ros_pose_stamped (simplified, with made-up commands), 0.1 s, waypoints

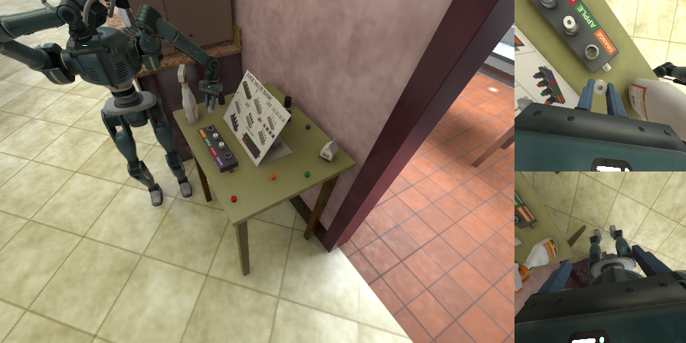R 288 16 381, 0 0 -100, 0 -100 0, 110. L 343 437 134, 26 -24 -94, -67 -74 0, 22. Base. Camera 1412 316 907, -59 21 -78, 33 94 1
right_pose: {position: {x: 0.2878, y: 0.0161, z: 0.3808}, orientation: {x: -1.000, y: 0.000, z: 0.000, w: 0.001}}
right_gripper: {position: 0.1100}
left_pose: {position: {x: 0.3426, y: 0.4371, z: 0.1339}, orientation: {x: 0.918, y: -0.355, z: 0.167, w: 0.064}}
left_gripper: {position: 0.0224}
base: {forward: 0.0000, left: 0.0000, turn_left: 0.000}

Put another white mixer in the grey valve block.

right_pose: {position: {x: 0.2877, y: 0.0163, z: 0.3810}, orientation: {x: -1.000, y: 0.000, z: 0.000, w: 0.001}}
left_pose: {position: {x: 0.4092, y: 0.4144, z: 0.1205}, orientation: {x: 0.917, y: -0.356, z: 0.167, w: 0.065}}
left_gripper: {position: 0.0186}
base: {forward: -0.0004, left: 0.0007, turn_left: -0.001}
